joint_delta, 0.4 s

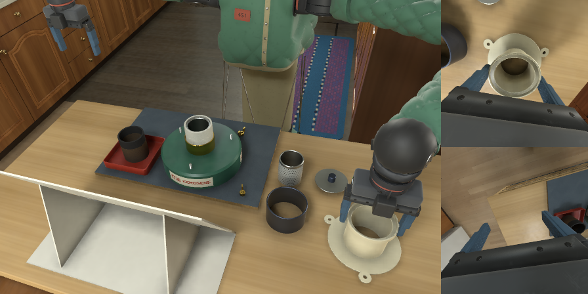R joints 124 66 -105 114 -71 99 -133, 653 -386 225, 0 0 -100, 0 100 0, 110. L joints 101 51 -100 77 -83 90 -154, 908 453 74, 0 0 -100, 0 100 0, 96. Torso joints 514. Camera 1367 336 663, -67 -29 -68, -34 94 -6

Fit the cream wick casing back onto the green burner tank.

R500500500500500500500500 L505499504498503509500490
